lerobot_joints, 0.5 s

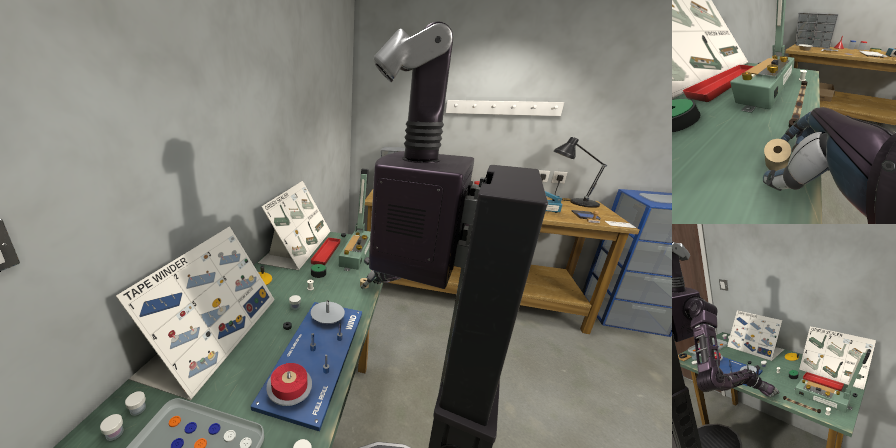R joints -36 38 -6 106 -29 -53 145, 293 -388 19, 60 6 -80, 10 -100 0, 28, tips 13 10 105, 13 67 105, 5 36 62, -9 34 55, -18 33 50. Torso joints 793. Base. Camera -87 598 686, 43 -82 -38, -89 -46 1
{"j1.pos": -35.9, "j2.pos": 38.0, "j3.pos": -5.8, "j4.pos": 106.5, "j5.pos": -29.3, "j6.pos": -53.3, "j7.pos": 145.4, "grip.pos": 35, "thumb_x.pos": 12.7, "thumb_y.pos": 10.5, "thumb_z.pos": 104.7, "index_x.pos": 13.1, "index_y.pos": 66.7, "index_z.pos": 105.4, "middle_x.pos": 5.1, "middle_y.pos": 36.3, "middle_z.pos": 62.1, "ring_x.pos": -8.6, "ring_y.pos": 34.1, "ring_z.pos": 55.1, "little_x.pos": -18.2, "little_y.pos": 33.0, "little_z.pos": 49.9, "t1.pos": 792.7, "forward.pos": 0.0, "left.pos": 0.0, "turn_left.pos": 0.0}

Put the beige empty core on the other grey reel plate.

{"j1.pos": -35.6, "j2.pos": 37.9, "j3.pos": -6.0, "j4.pos": 106.1, "j5.pos": -29.3, "j6.pos": -53.2, "j7.pos": 145.4, "grip.pos": 29, "thumb_x.pos": 12.6, "thumb_y.pos": 14.1, "thumb_z.pos": 104.6, "index_x.pos": 13.1, "index_y.pos": 64.0, "index_z.pos": 105.4, "middle_x.pos": 5.1, "middle_y.pos": 35.8, "middle_z.pos": 62.3, "ring_x.pos": -8.7, "ring_y.pos": 33.4, "ring_z.pos": 55.6, "little_x.pos": -18.1, "little_y.pos": 33.0, "little_z.pos": 50.6, "t1.pos": 792.7, "forward.pos": 0.0, "left.pos": -0.1, "turn_left.pos": 0.0}
